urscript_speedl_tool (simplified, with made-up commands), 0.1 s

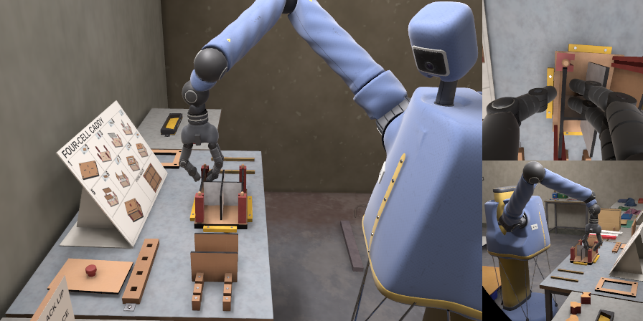R -112 571 1119, 5 100 2, 100 -5 -2, 17, tips 0 -21 176, 15 19 178, -15 19 178. Base. Camera 671, 0 42 91, 100 -1 0

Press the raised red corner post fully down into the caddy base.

speedl(in_tool([0.000, 0.000, 0.000, 0.00, 0.00, 0.00]), a=5)
rq_move(224)
set_thumb([0.000, 0.000, 0.000])
set_index([0.000, 0.000, 0.000])
set_middle([0.000, 0.000, 0.000])
set_base([0.000, 0.000, 0.00])
